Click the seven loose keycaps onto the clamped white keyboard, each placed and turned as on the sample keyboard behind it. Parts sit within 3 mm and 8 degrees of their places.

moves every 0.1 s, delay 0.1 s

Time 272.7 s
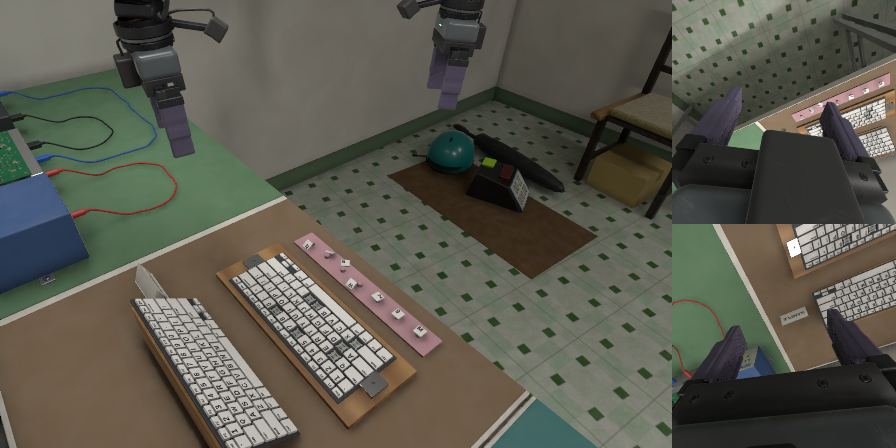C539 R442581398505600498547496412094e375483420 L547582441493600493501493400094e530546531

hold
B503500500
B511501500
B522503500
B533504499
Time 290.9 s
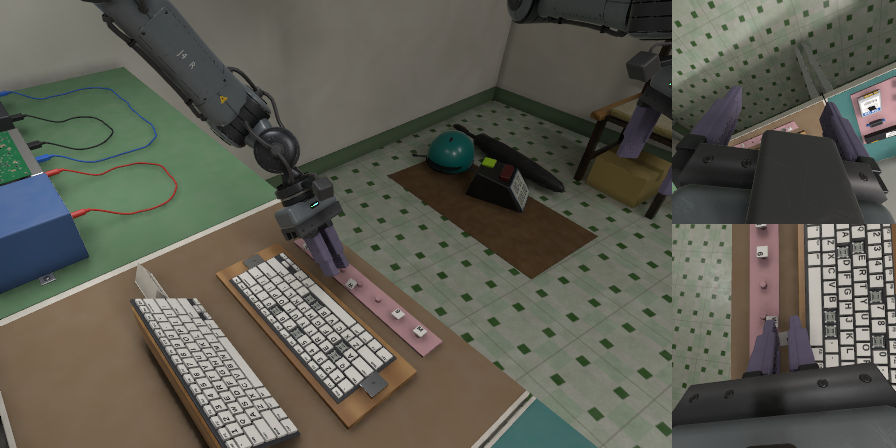C539 R502634384546580461435500424015e434517386 L607582381493600493500493400094e591546471

R494500487501482500500
R494500487501481500500
R494500486500481500500
R494500487500481500500
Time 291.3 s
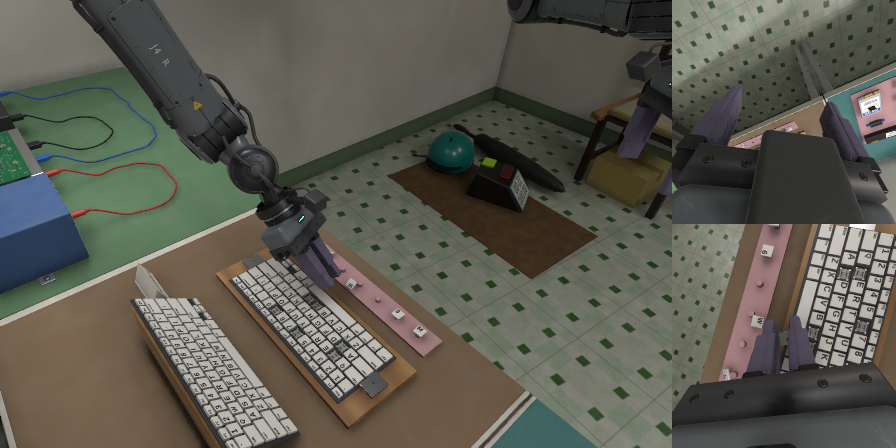C539 R499634378555580475459500409015e433510379 L607582381493600493500493400094e591546471

R494500488500481500500
R494500487500482500500
R493500486500482500500
R493500487501481500500
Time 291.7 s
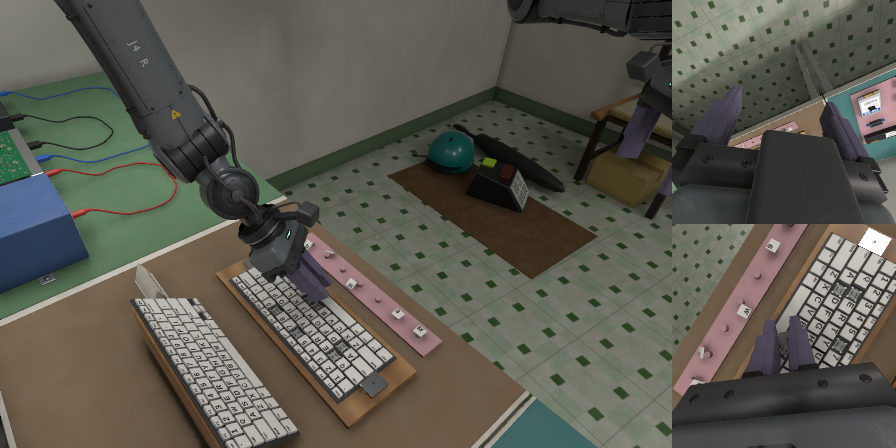C539 R496634373559580490483500401015e434505374 L607582381493600493500493400094e591546471

R493500487501481500500
R493500487500481500500
R493500487500482500500
R494500488500482500500
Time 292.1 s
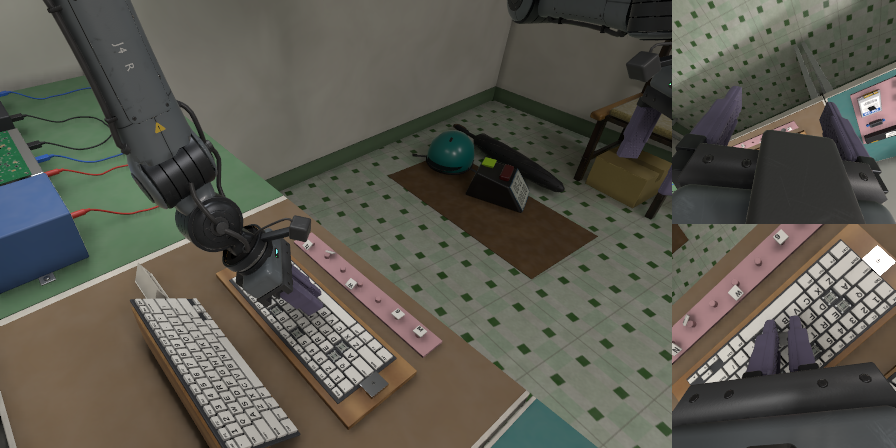C539 R493634367560580507512500401015e436503369 L607582381493600493500493400094e591546471

R495500490500481500500
R495500492500481500500
R496502493500481500500
R496504495500482501500
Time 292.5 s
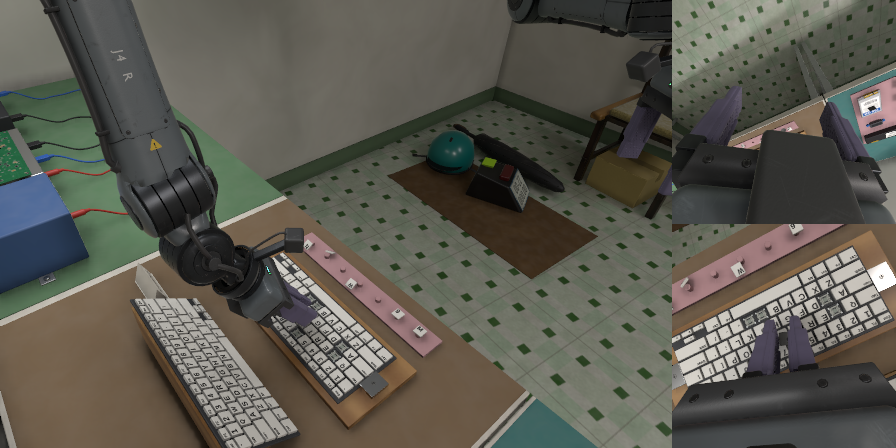C539 R490634362555580525542500409015e441503365 L607582381493600493500493400094e591546471

R498505497500485501500e520505488
R498506498500488500500e519504489
R499506498500493500500e514505494
R499506500e508505498
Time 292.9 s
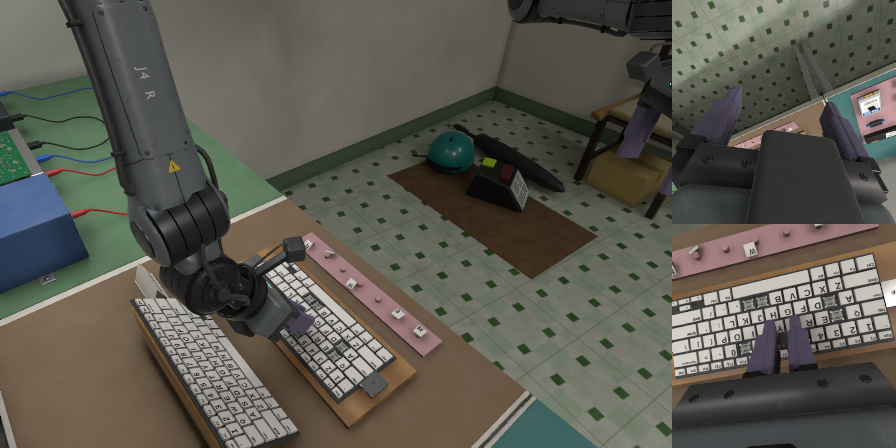C539 R489635360548580537561500421015e449505361 L607582381493600493500493400094e591546471

R500504501
hold
hold
R500501500
R499502500500500500510
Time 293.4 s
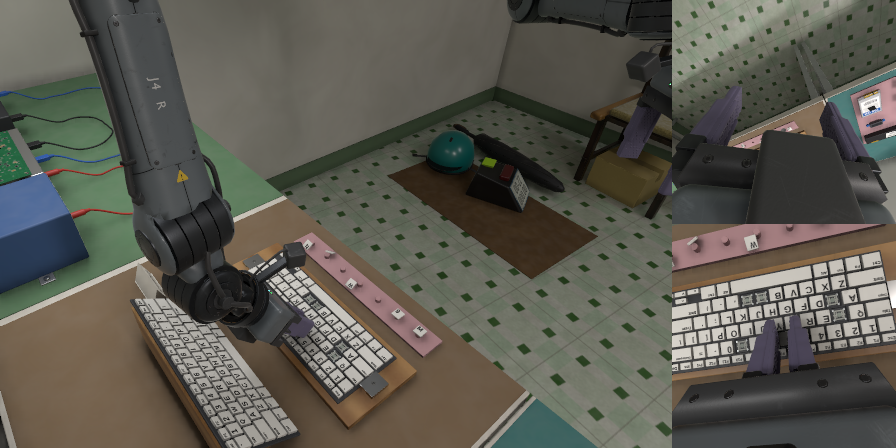C539 R489637360546580538564500423015e451507360 L607582381493600493500493400094e591546471

R500502500500500500506
R500501500
hold
hold
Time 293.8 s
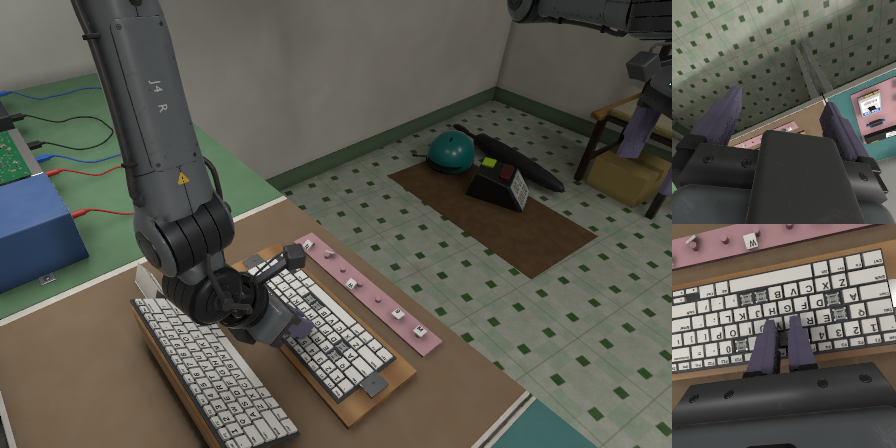C539 R489638360546580538564500423015e451507360 L607582381493600493500493400094e591546471

hold
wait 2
R500497500
R500495500500500500479e500494496
hold
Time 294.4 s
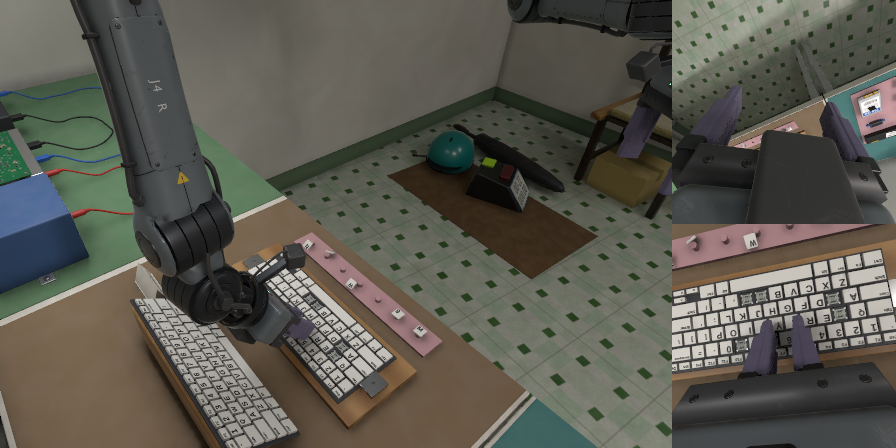C539 R489638360546580538564500423021e451507360 L607582381493600493500493400094e591546471

hold
hold
hold
hold
hold
